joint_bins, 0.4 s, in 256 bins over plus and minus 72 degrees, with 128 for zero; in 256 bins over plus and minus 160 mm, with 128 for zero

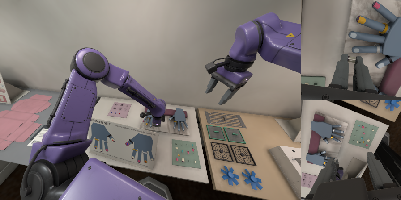R joints 138 23 63 83 96 112 -122, 498 -96 423, 0 0 -100, -71 -71 0, 60. L joints 126 17 32 111 -60 -46 7, 463 130 97, 11 3 -99, 96 25 11, 15. Torso joints 809. Base. Camera 124 32 706, 63 27 -73, 40 -92 0

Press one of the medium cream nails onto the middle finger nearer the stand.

128 128 128 128 128 128 128 163 128 131 124 131 120 131 130 27 128 128 128 128
